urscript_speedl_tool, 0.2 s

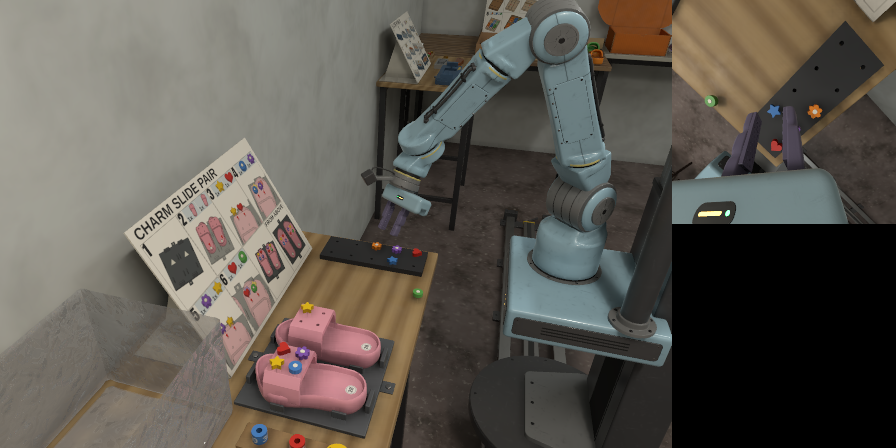R 109 575 986, -38 87 -31, -62 1 78, 27. Base. Camera 673, 0 50 86, 100 0 0

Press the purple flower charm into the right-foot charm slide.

speedl(in_tool([-0.202, 0.058, -0.004, -0.08, -0.02, 0.17]), a=5)
rq_move(161)
set_base([0.000, 0.000, 0.00])
